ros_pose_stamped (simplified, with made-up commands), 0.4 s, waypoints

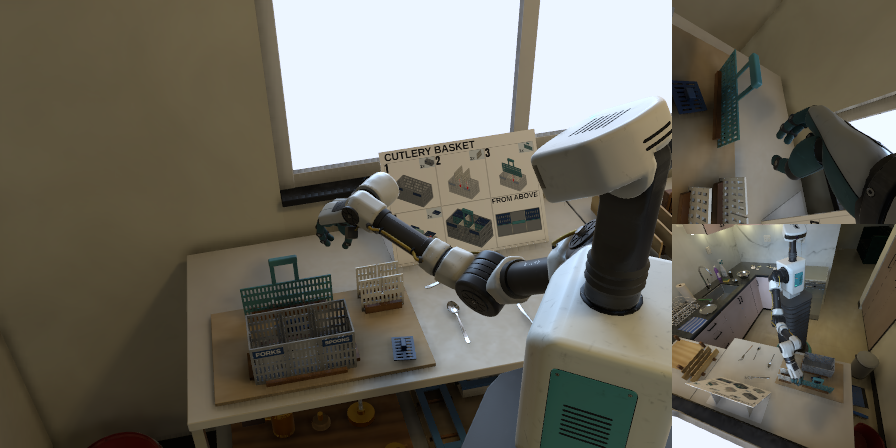R 628 -476 168, 11 -24 -96, 99 5 11, 26, tips 15 26 124, 24 67 125, 6 67 125, -10 40 66, -22 39 60. Base. Camera -45 681 1129, 42 -72 -56, -89 -46 -7
pose: {position: {x: 0.6282, y: -0.4763, z: 0.1676}, orientation: {x: 0.689, y: 0.712, z: -0.049, w: 0.127}}
gripper: {position: 0.0258}
thumb: {thumb_x: 0.0151, thumb_y: 0.0264, thumb_z: 0.1242}
index: {index_x: 0.0238, index_y: 0.0674, index_z: 0.1255}
middle: {middle_x: 0.0060, middle_y: 0.0670, middle_z: 0.1252}
ring: {ring_x: -0.0097, ring_y: 0.0404, ring_z: 0.0663}
little: {little_x: -0.0217, little_y: 0.0391, little_z: 0.0599}
base: {forward: 0.0000, left: 0.0000, turn_left: 0.000}

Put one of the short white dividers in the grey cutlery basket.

pose: {position: {x: 0.5841, y: -0.5002, z: 0.1663}, orientation: {x: 0.801, y: 0.574, z: -0.154, w: 0.067}}
gripper: {position: 0.0259}
thumb: {thumb_x: 0.0152, thumb_y: 0.0261, thumb_z: 0.1243}
index: {index_x: 0.0238, index_y: 0.0676, index_z: 0.1255}
middle: {middle_x: 0.0060, middle_y: 0.0671, middle_z: 0.1252}
ring: {ring_x: -0.0097, ring_y: 0.0405, ring_z: 0.0663}
little: {little_x: -0.0215, little_y: 0.0391, little_z: 0.0600}
